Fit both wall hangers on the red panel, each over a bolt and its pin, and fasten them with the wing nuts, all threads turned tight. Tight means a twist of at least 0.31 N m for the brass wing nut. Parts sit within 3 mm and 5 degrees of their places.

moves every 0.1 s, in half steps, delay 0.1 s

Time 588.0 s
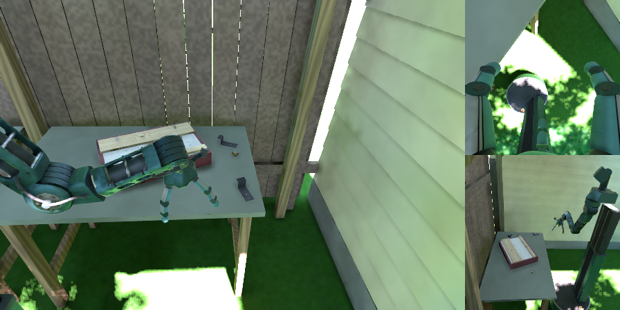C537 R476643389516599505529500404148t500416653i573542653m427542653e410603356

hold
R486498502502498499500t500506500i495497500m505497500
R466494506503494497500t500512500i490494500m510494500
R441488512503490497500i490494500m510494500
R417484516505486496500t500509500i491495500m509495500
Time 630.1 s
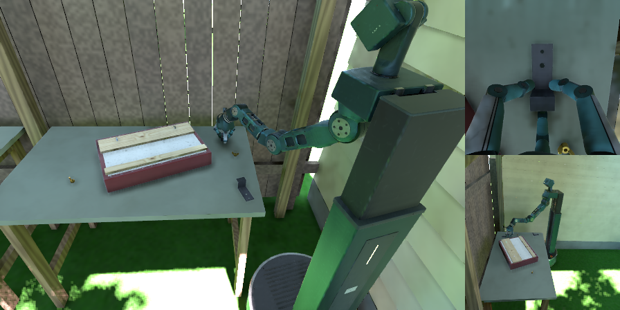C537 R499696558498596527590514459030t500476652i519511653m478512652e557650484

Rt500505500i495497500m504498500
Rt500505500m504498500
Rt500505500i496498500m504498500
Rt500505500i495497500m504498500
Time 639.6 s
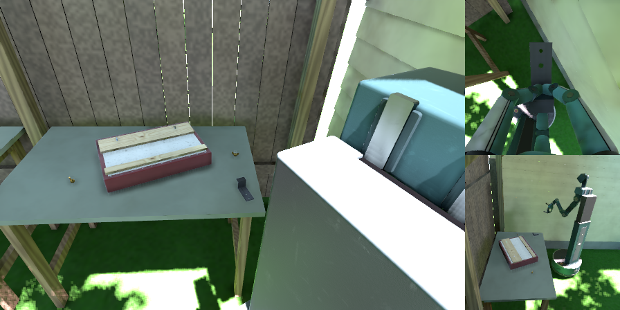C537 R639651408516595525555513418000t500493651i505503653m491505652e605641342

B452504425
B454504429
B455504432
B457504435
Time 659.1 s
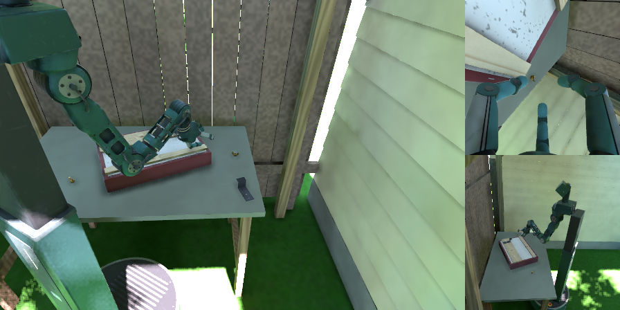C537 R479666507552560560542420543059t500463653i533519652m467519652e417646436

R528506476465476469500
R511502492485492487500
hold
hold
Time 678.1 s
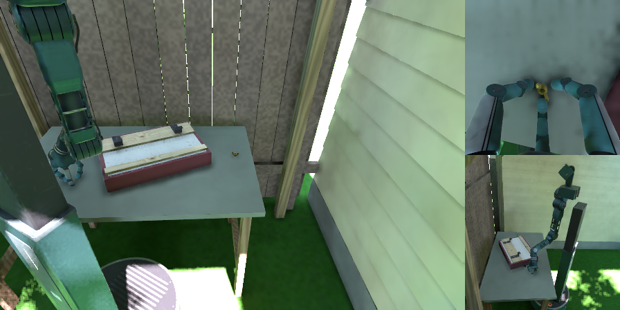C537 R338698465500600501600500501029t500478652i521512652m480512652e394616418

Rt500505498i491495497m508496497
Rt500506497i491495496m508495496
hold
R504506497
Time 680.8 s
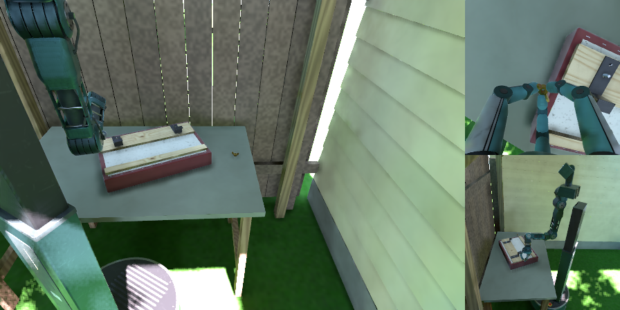C537 R355667491489598518592503539014t500485651i514508651m487507651e394613427

R553478589495466485500i493496497
R555496588488464484500
R547512576485460485500
R537522560481456486500
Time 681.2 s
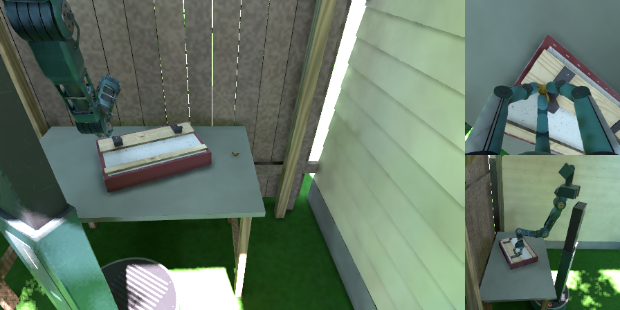C537 R366664507494599513581497559014t500485651i514508651m487507651e392608445

R524520538484462491500
R512514518491472494500
R505508505495484497500
hold
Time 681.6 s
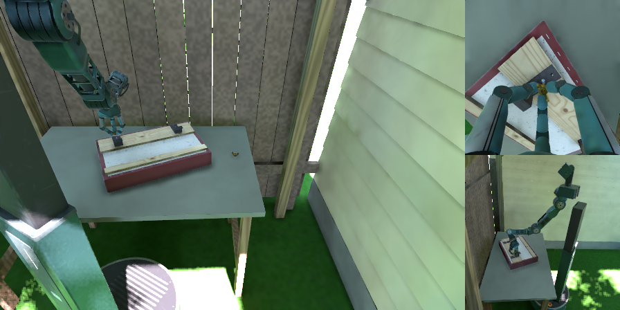C537 R372668516500600501560500580014t500485651i514508651m487507651e390597466

R500500500t500502499
R500502500
hold
hold
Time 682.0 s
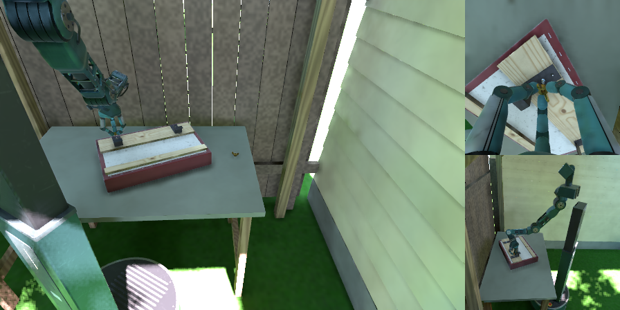C537 R372668516500600500559500580014t500485651i514508651m487507651e390596467

Ri494497497
hold
hold
R502514500
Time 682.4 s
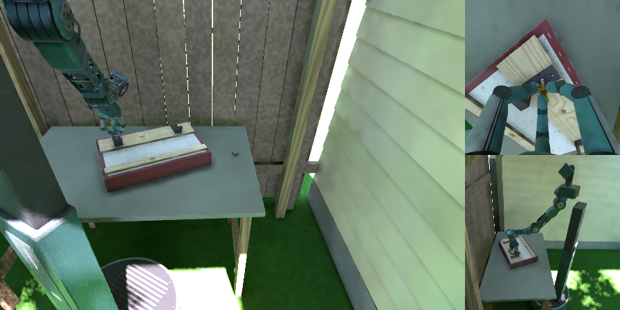C537 R372668517500600500560500580014t500485651i514508651m487507651e390596467

R502526500
R502524500
R500516500
R500512500
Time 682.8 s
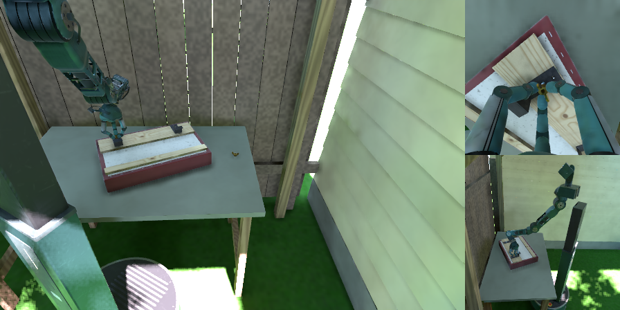C537 R372673516500600500560500580014t500485651i514508651m487507651e390595468

R500510500
R500510500
R500510500
R500508500
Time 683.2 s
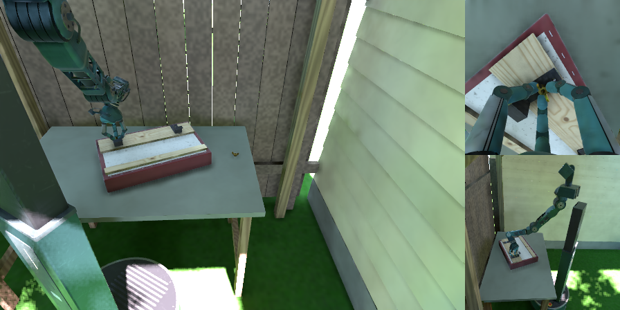C537 R372675516500600500560500580014t500485651i514508651m487507651e390594469

hold
hold
R500502500500518500500
R500502500500542500500
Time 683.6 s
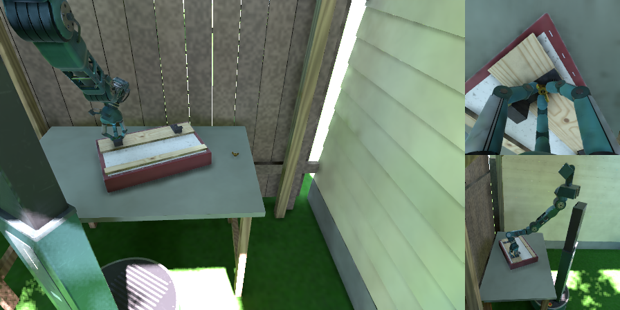C537 R372675517500600500563500578014t500485651i514508651m487507651e390595469

R500502500500572500500
R500502500500594500500
R500502500500606500500
R500502500500610500500t500503499
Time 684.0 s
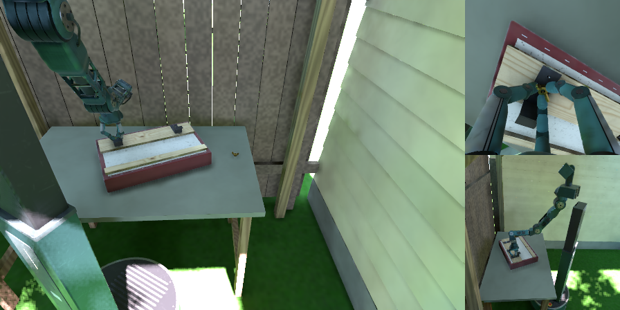C537 R372675517501600500593499536014t500484651i514508651m488507650e393600461

R500502500500610500500
R500502500502610502500
R502502500502610502500
R502502500502606500500
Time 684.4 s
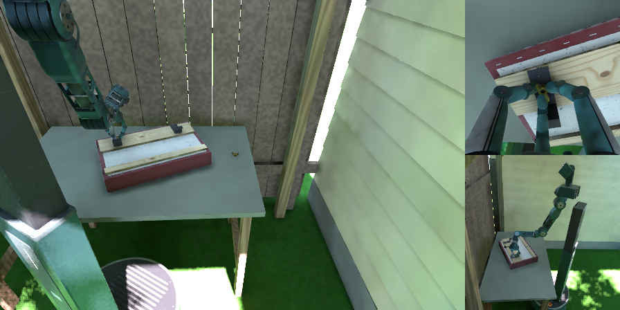C537 R372675517500600499587500450014t500484651i514508651m488507650e394609443

R500502500502588500500
R500502502502566500500
R502502502502536502500
hold
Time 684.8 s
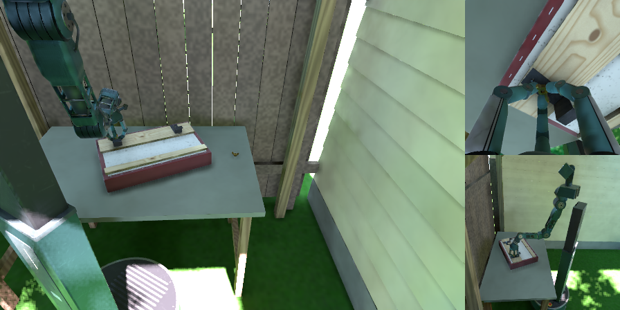C537 R372675517500600500555500416013t500485651i514508651m488507650e393611438

R502500500500502500500
hold
hold
hold
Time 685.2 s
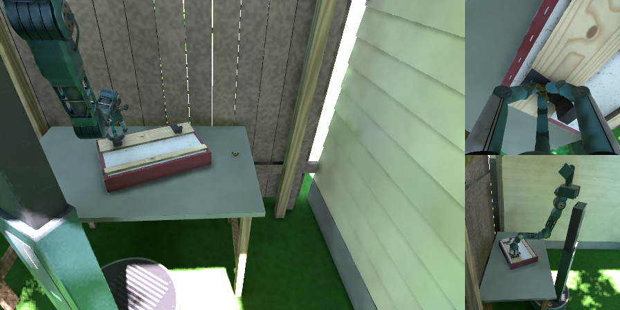C537 R372675517500600500553500415014t500485651i514508651m488507650e393611437

R502498500t500500499i497498498m502499499
R502492500t500497501i502501501m497502501
R502486500t500494501i505503501m494504502
R502480502m493504502
R502476500500496500500t500496501i504502501
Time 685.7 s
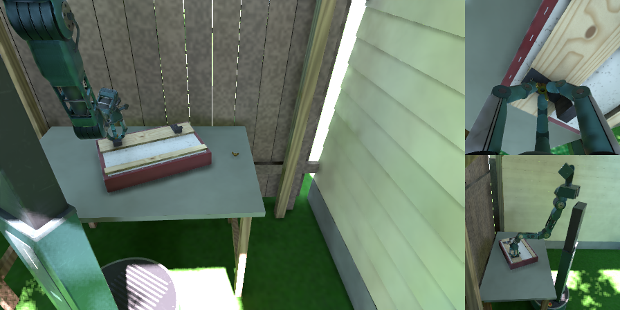C537 R372673517500600500553500415021t500480652i516509652m484509652e393611436

R509476502500472500500t500497501
R517480505500442500500t500499500m499500500
R512488510498416500500
R502496510498398500500t500501500
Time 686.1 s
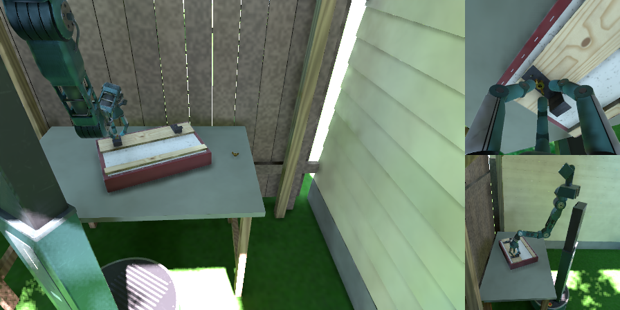C537 R374669517500600500575500433028t500477653i519511652m481511653e394610441

R494500511500390500500t500501500
R491500508500390500500
R491498506500390500500
R491498504500388500500
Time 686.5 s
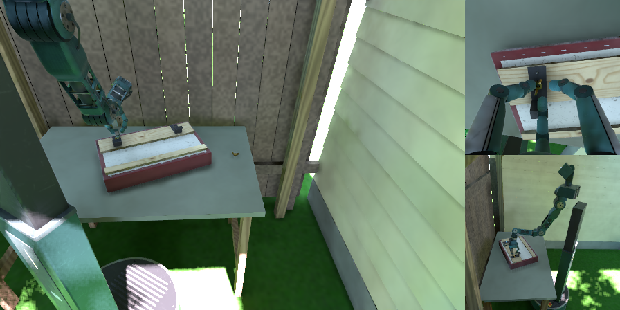C537 R373669519501600500600499506027t500478653i519511652m481511652e394603456

R490500502500388500500
R490500500498388500500
R489500498498390500500
R489498496498390500500
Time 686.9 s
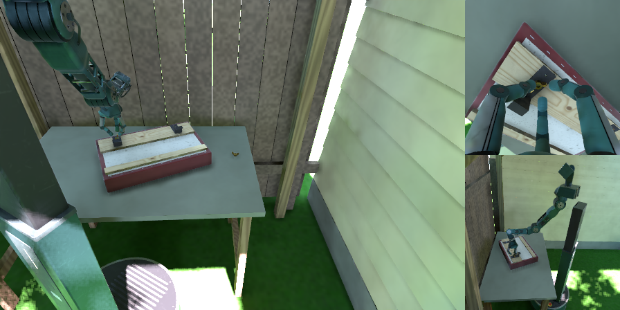C537 R371669519500600500563500577027t500478653i519511652m481511652e389593471

R491500494498390500500
R492500491498390500500
R494500491496388501500
R496498491494388501500
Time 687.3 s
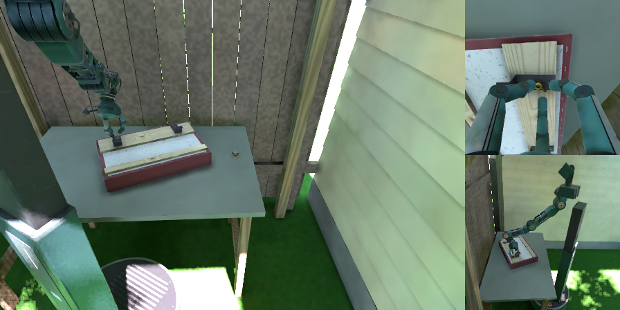C537 R370669518500600500498500600027t500478653i519511652m481511652e383586477

R498498492494390501500
R500500490496390501500
R504500489500394502500
R505500487505400503500
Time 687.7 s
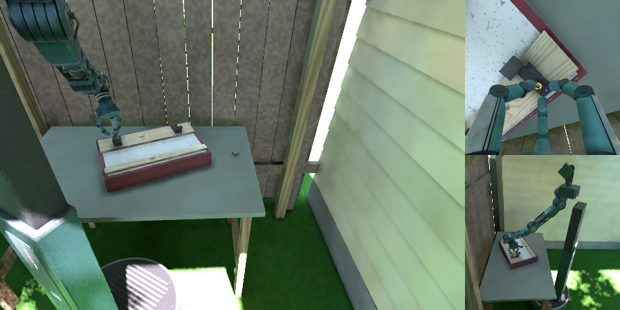C537 R369669516501600496420503560027t500478653i519511652m481511652e376592468

R506512489507424503500
R505526493504456501500
R500524500502500500500
R496516503500540500500
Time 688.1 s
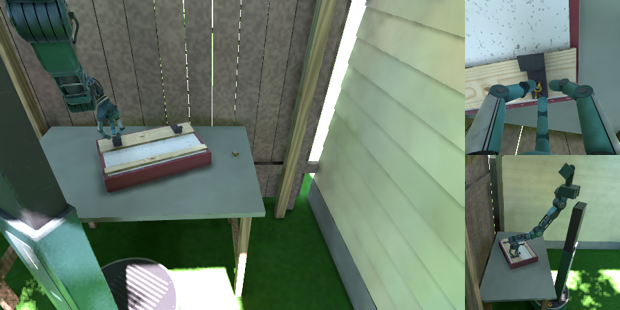C537 R370671514500600500402500518027t500478653i519511652m481511652e378599459

R496506509500576500500
R496502509500602500500
R498498511500614500500
R500498510500616500500
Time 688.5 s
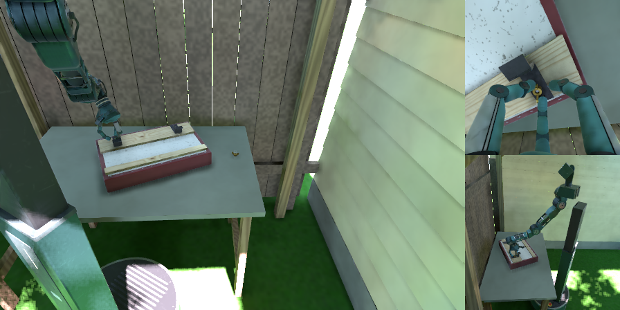C537 R369673516500600500422500562028t500477653i519511652m481511652e377592469

R502498510500618500500
R506498509500618500500
R508498509500616500500m501500500
R509498506500616502500t500502499
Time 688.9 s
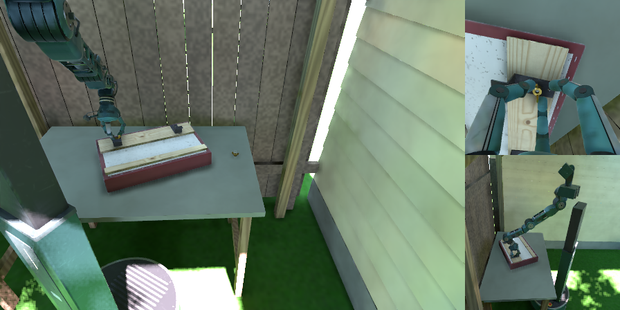C537 R369673518501600500506500600028t500477653i519511652m481511652e384584479

R511500504500618502500
R511500502500618502500
R512500499500616500500
R512500498500616500500
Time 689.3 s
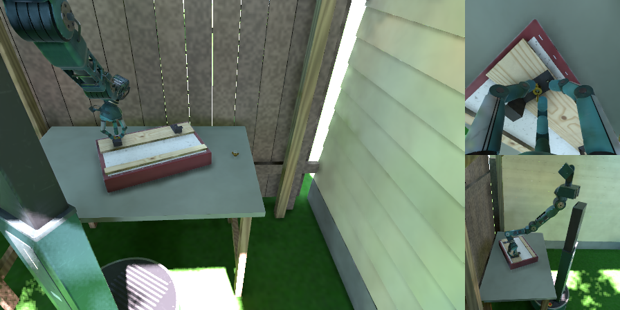C537 R371673519500600500573500569027t500478652i519511652m481511653e391594470

R511500496502616500500t500502500
R509500492502616500500
R508500490502618500500
R508500488502618500500
